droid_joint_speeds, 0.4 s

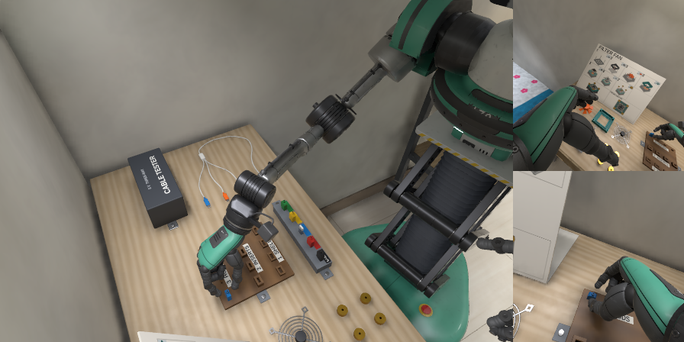R joints 53 12 -27 65 20 -63 42, 706 -132 45, 9 32 -94, 96 -27 -1, 10, tips 15 29 124, 16 65 125, 6 43 74, -10 40 66, -21 39 60. L joints 21 33 6 143 36 -90 85, 471 193 283, 45 -66 -60, -81 -59 4, 96, tips 15 12 123, 21 -106 124, 4 -106 125, -13 -107 122, -28 -104 102. Torso joints 241. Base. Camera 847 171 737, -42 -55 -73, -78 63 -2

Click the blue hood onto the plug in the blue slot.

[-0.02, -0.01, -0.01, -0.05, -0.01, 0.06, 0.00, 0.89, 0.000, 0.000, 0.000, 0.000, 0.000, 0.000, 0.000, 0.000, 0.000, 0.000, 0.000, 0.000, 0.000, 0.000, 0.000, 0.00, 0.00, 0.00, 0.00, 0.00, 0.00, 0.00, 0.00, 0.000, 0.000, 0.000, 0.000, 0.000, 0.000, 0.000, 0.000, 0.000, 0.000, 0.000, 0.000, 0.000, 0.000, 0.000, 0.000, 0.000, 0.000, 0.000]
